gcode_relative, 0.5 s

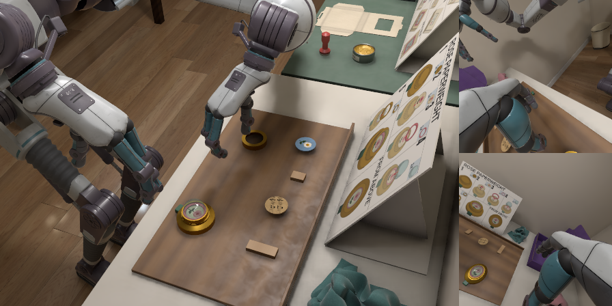R 580 -390 287, 0 0 -100, 100 0 0, 119, tips 21 -14 152, 30 130 154, 6 130 155. L 591 -60 98, 1 -1 -100, 28 96 0, 63, tips 21 -16 153, 30 -99 155, 5 -100 155. Camera 1040 -778 834, -39 62 -68, 87 48 -7

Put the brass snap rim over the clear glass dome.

T1 G91 G1 X0.0 Y0.1 Z0.0
T2 G91 G1 X-0.7 Y85.9 Z-30.7 A0.0 B0.0 C0.0 S63.5
